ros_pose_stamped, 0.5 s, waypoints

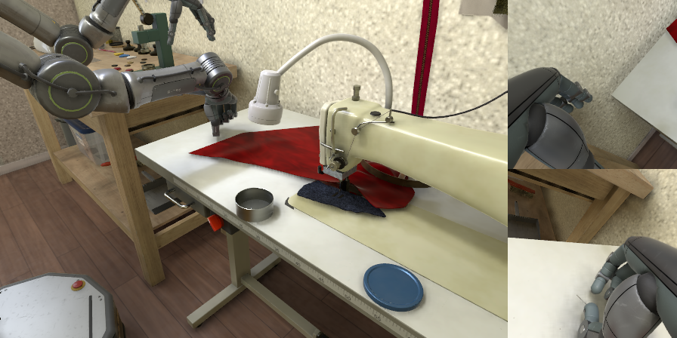R 721 50 6, 2 5 -100, 37 93 5, 6, tips 20 39 128, 21 73 130, 8 52 88, -12 47 79, -25 47 71. L 729 267 253, 0 0 -100, -100 0 0, 114, tips 18 13 147, 25 -124 148, 5 -124 149, -15 -125 145, -33 -123 122. Camera 464 -863 414, 33 80 -50, 92 -40 -4
right_pose: {position: {x: 0.7207, y: 0.0499, z: 0.0064}, orientation: {x: 0.187, y: 0.982, z: 0.026, w: 0.005}}
right_gripper: {position: 0.0057}
right_thumb: {thumb_x: 0.0204, thumb_y: 0.0389, thumb_z: 0.1278}
right_index: {index_x: 0.0214, index_y: 0.0729, index_z: 0.1297}
right_middle: {middle_x: 0.0075, middle_y: 0.0517, middle_z: 0.0880}
right_ring: {ring_x: -0.0118, ring_y: 0.0475, ring_z: 0.0789}
right_little: {little_x: -0.0254, little_y: 0.0468, little_z: 0.0706}
left_pose: {position: {x: 0.7291, y: 0.2671, z: 0.2534}, orientation: {x: 0.707, y: -0.707, z: -0.001, w: 0.001}}
left_gripper: {position: 0.1142}
left_thumb: {thumb_x: 0.0179, thumb_y: 0.0126, thumb_z: 0.1470}
left_index: {index_x: 0.0251, index_y: -0.1241, index_z: 0.1484}
left_middle: {middle_x: 0.0047, middle_y: -0.1245, middle_z: 0.1491}
left_ring: {ring_x: -0.0149, ring_y: -0.1253, ring_z: 0.1446}
left_little: {little_x: -0.0334, little_y: -0.1230, little_z: 0.1224}

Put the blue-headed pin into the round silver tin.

right_pose: {position: {x: 0.7211, y: 0.0520, z: -0.0066}, orientation: {x: 0.188, y: 0.982, z: 0.026, w: 0.006}}
right_gripper: {position: 0.0060}
right_thumb: {thumb_x: 0.0205, thumb_y: 0.0387, thumb_z: 0.1279}
right_index: {index_x: 0.0206, index_y: 0.0733, index_z: 0.1297}
right_middle: {middle_x: 0.0075, middle_y: 0.0517, middle_z: 0.0881}
right_ring: {ring_x: -0.0119, ring_y: 0.0475, ring_z: 0.0791}
right_little: {little_x: -0.0252, little_y: 0.0468, little_z: 0.0702}
left_pose: {position: {x: 0.7290, y: 0.2670, z: 0.2534}, orientation: {x: 0.707, y: -0.707, z: -0.001, w: 0.000}}
